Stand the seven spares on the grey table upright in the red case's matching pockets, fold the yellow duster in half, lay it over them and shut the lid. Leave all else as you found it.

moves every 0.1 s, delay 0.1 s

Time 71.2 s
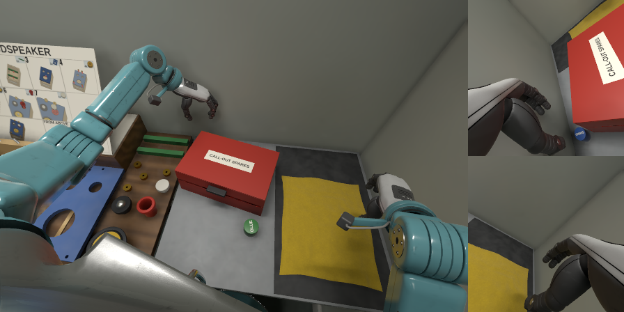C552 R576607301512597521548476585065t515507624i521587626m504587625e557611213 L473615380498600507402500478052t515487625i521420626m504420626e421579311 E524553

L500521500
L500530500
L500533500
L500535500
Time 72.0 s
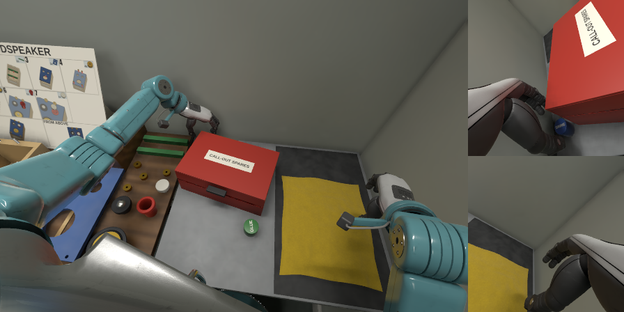C552 R576607301512597521548476585065t515507624i521587626m504587625e557611213 L473639380498600507402500478052t515487625i521420626m504420626e426585309 E524553

L500519500
L500510500
L500503500
hold
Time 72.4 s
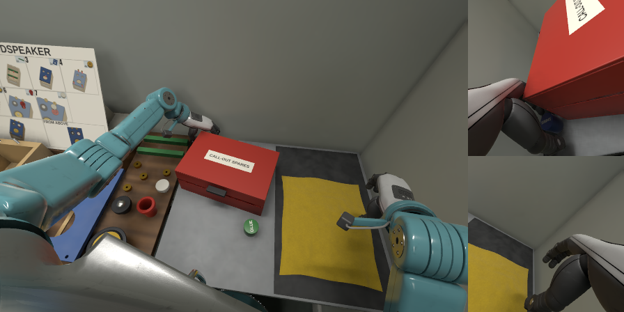C552 R576607301512597521548476585065t515507624i521587626m504587625e557611213 L473646380498600507402500478052t515487625i521420626m504420626e428586308 E524553

hold
Lt500494500i500506500m500506500
Lt500488500i500511500m500512500
Lt500488500i500512500m500513500
Lt500488500i500512500m500512500
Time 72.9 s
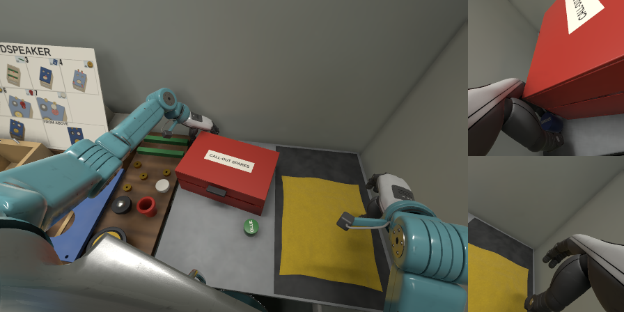C552 R576607301512597521548476585065t515507624i521587626m504587625e557611213 L473646380498600507402500478033t515478625i521429626m504430626e428586308 E524553

Lt500495500i500506500m500506500
Lt500495500i500505500m500504500
Lt501496499i500503499m500502499
Lt501490497i500507498m501504498
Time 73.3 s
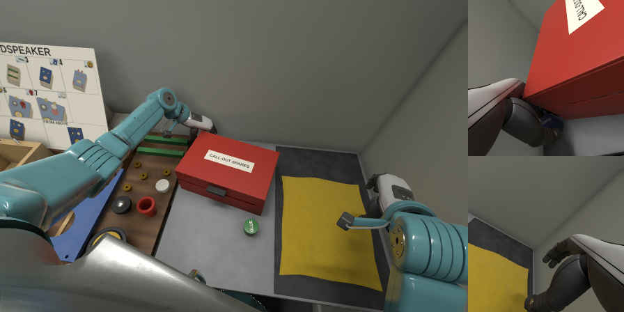C552 R576607301512597521548476585065t515507624i521587626m504587625e557611213 L473646380498600507402500478023t515474625i521435626m504436626e428586308 E524553

Lt501484495i499510496m501505497
Lt501484495i499510497
L500494500t501483495i499511497m500506498
L500483500
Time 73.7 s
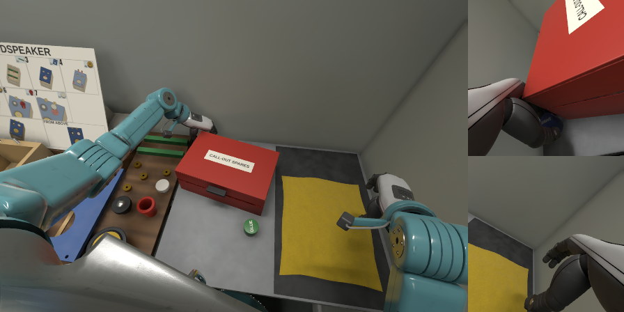C552 R576607301512597521548476585065t515507624i521587626m504587625e557611213 L473645380498600507402500478021t515472624i521436625m504436625e428586308 E524553

L500473500t501484496m500507498
L500467500
L500464500
L500463500
